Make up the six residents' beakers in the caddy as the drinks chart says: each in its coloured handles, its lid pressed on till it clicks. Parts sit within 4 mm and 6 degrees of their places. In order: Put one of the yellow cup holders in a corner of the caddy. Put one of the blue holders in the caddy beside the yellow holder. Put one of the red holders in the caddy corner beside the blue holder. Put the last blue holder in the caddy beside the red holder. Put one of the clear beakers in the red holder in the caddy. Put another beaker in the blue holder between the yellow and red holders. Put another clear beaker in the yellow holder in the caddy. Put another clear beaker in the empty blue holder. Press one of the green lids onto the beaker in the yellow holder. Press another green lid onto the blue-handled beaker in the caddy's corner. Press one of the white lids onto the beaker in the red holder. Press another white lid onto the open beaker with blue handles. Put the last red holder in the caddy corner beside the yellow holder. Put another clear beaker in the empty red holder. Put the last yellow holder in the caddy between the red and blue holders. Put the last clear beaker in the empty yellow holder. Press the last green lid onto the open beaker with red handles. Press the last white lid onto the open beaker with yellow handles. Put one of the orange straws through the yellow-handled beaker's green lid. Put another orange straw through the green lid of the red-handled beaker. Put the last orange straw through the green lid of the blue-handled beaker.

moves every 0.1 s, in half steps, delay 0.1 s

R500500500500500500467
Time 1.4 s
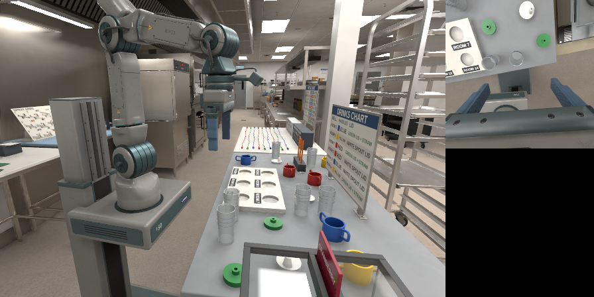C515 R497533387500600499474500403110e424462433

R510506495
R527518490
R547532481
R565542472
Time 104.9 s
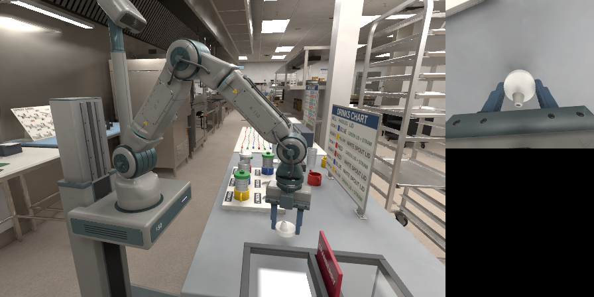C515 R543592391500600500590500457053e477480412

R514472603500534500500
R514472603500536500500
R513472602500536500500
R509472599500538500500
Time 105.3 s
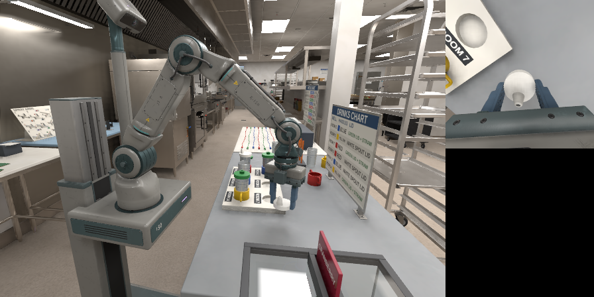C515 R546587411501600500578499437053e476477421

R497472597500538500500
R480472597502536501500
R467470594502536501500
R458470593499538502500
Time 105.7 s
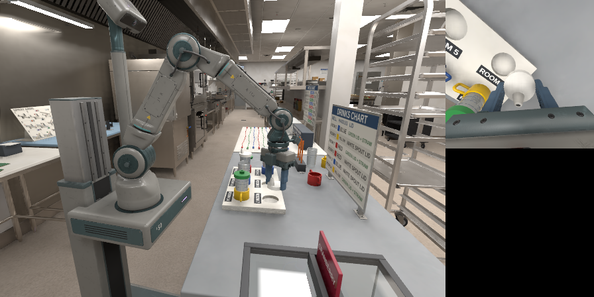C515 R544581432501600500557500418053e471474432

R456472593499536502500
R456472595500534500500
R456470595500534500500
R456470595502532501500
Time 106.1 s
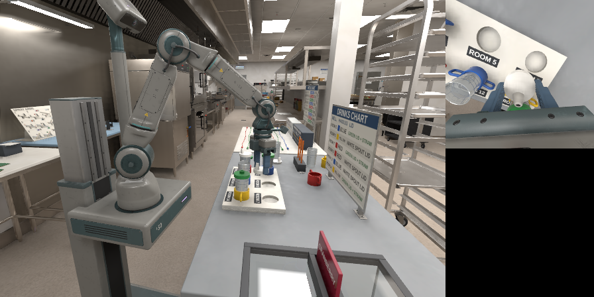C515 R534574453501600499533499406053e462469439

R456474593502528501500
R455476590500526500500
R462488576499520502500
R475510553501510503500
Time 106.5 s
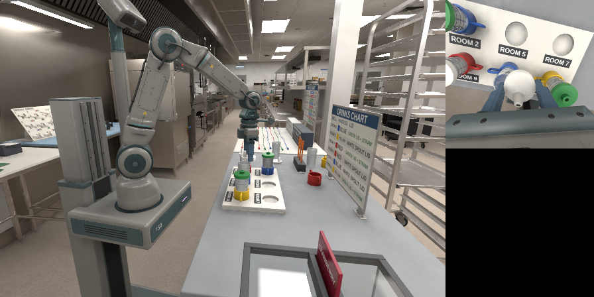C515 R523569474500600499511499401053e453467445

R487520529502504501500
hold
R499502502
hold
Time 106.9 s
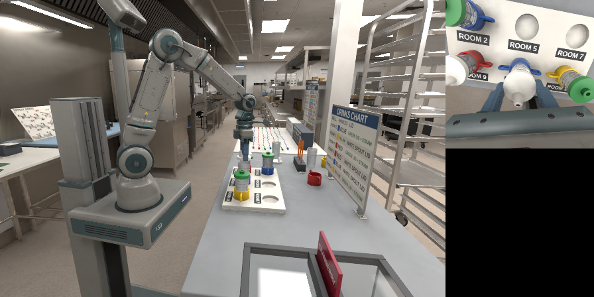C515 R522571478500600500510500400055e454467446

hold
hold
R498508499
R498516499500498500500
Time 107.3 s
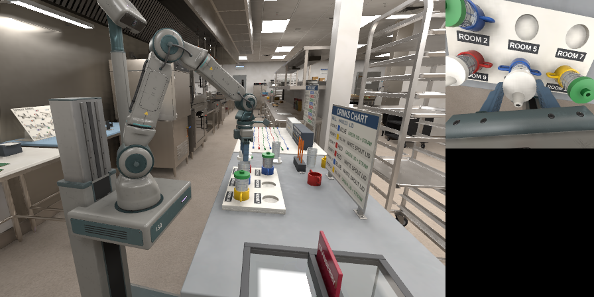C515 R522572478500600500510500400056e454467446

R498520499
R498518499
R500512500
hold
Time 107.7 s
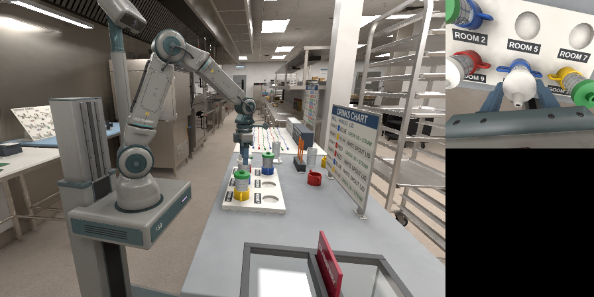C515 R521576478500600500511500401057e456468447

hold
hold
R501508498
R501518498
R500520500
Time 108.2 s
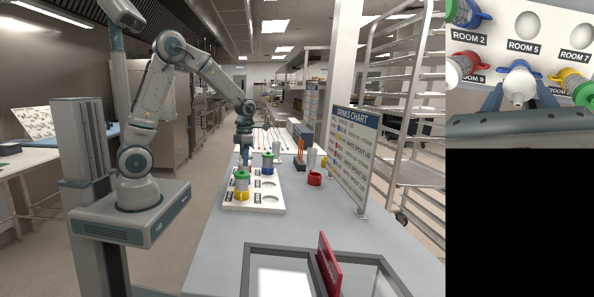C515 R522577478500600500511500401057e457468447

R498520499
R498522499
hold
R498510499
R498502499
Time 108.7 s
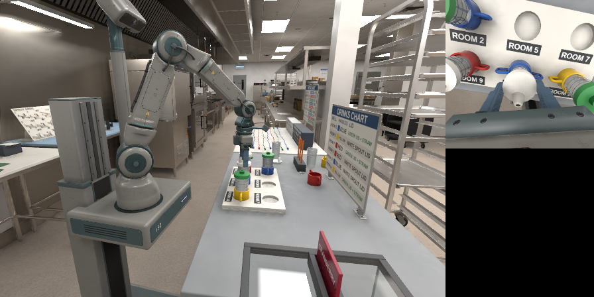C515 R522578478501600500511500401057e457468447

R498500499
hold
hold
hold
R500502500500500500525
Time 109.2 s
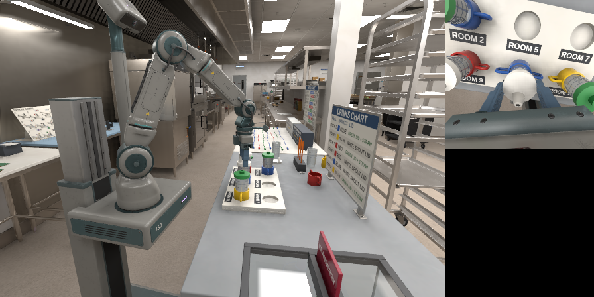C515 R521577478500600500511500401057e457468447

hold
R500500500
hold
R500496500
R500484500
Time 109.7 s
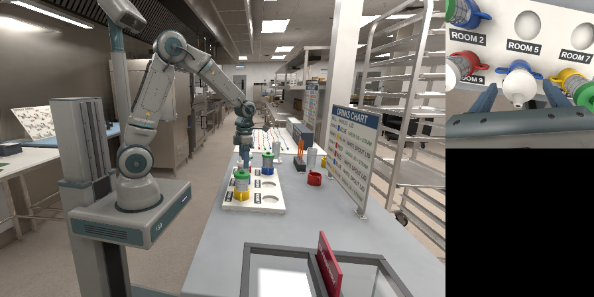C515 R521578478500600500511500401082e457468447

R500468500
R500448500
R500430500
R500422500
